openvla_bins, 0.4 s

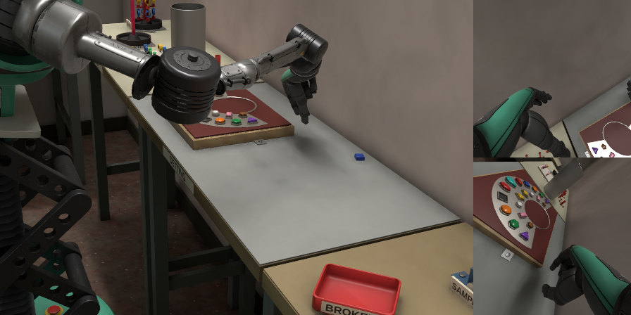R 140 -96 1389, 24 83 50, -25 -44 86, 18, tips 15 24 124, 15 70 125, 6 43 74, -10 40 66, -21 39 60. L 13 -478 1474, -3 91 42, -92 14 -37, 96, tips 15 12 123, 21 -106 124, 4 -106 125, -13 -107 122, -28 -104 102. Base. Camera 563, 3 -91 -42

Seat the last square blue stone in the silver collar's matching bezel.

189 160 91 133 136 112 48 128 128 128 128 128 128 128 128 128 128 128 128 128 128 128 128 128 128 128 128 128 255 128 128 128 128 128 128 128 128 128 128 128 128 128 128 128 128 128 128
